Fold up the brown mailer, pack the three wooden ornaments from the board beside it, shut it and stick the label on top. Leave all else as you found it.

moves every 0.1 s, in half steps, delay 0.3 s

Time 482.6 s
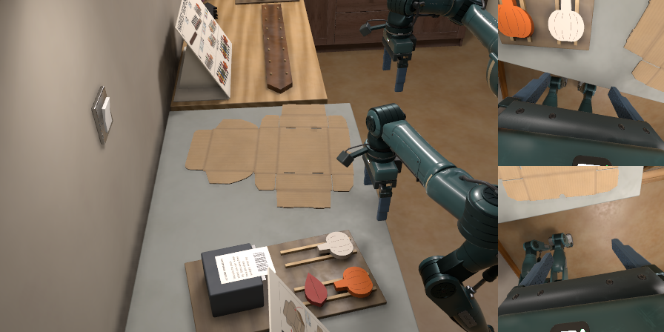C538 R587679566500600500494500600110e644649610 L561704472501600500494500600110e588651402

hold
B500499500
B501495499
B503491499
B505486498
B506482498
B507478497
B508475497
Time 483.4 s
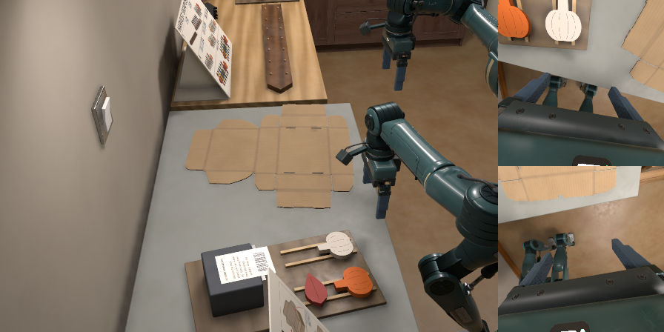C538 R587679568500600500494500600110e644649612 L561704474501600500494500600110e587651404

B509472496
B510469496
B510467495
B511465495
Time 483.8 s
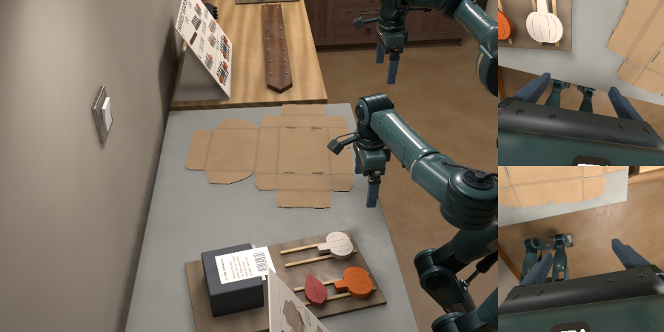C538 R584679578500600500495500600110e641649621 L557704484501600500495500600110e583651414

B511464495
B511463495
B511463495
B512464495
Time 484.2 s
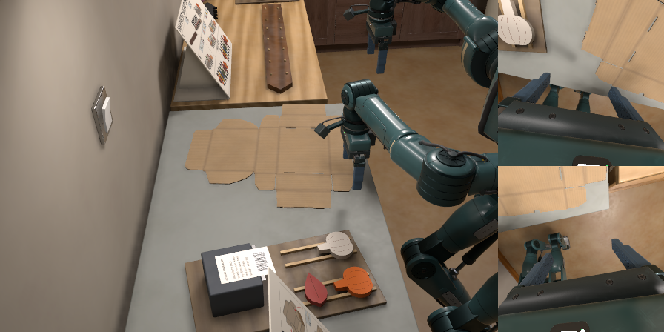C538 R580679594500600500496500600110e638649636 L552704501501600500497500600110e577651430

B512465496
B511467496
B509469496
B508472496
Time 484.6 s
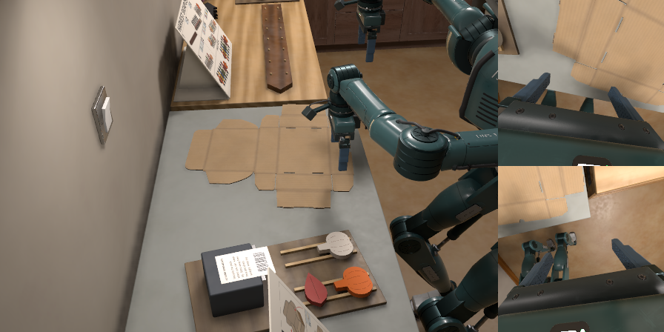C538 R576679611500600500498500600110e634649652 L546704519501600500498500600110e570651447

B508475496
B507478497
B506481498
B505486498
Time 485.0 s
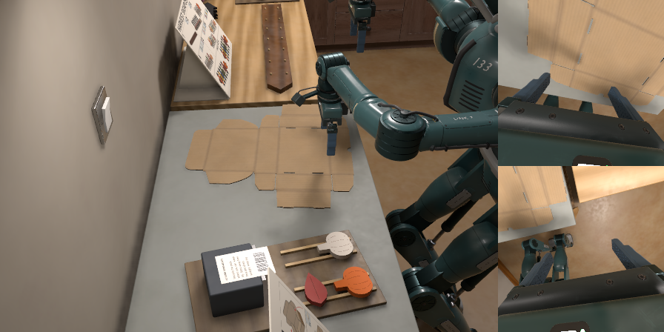C538 R572680626500600500499500600110e631649667 L542704534501600500500500600110e564651462

B503490498
B501495499
hold
hold
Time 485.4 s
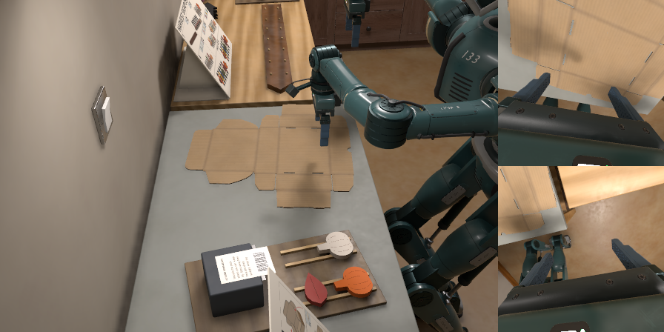C538 R570680636500600500500500600110e629649675 L539704543501600500500500600110e561651471

hold
hold
hold
hold
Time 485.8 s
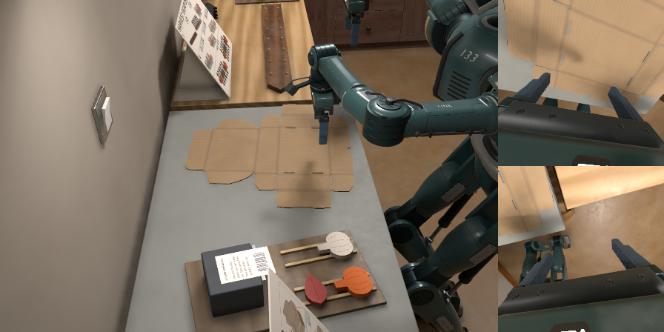C538 R570679637500600500500500600110e629649676 L538704544501600500501500600110e561651473

L505502503503498497500
L510502510507496492500
L514504515508494490500e500500500
L516504519510490488500e502494498
L524502523513486485500e500496500
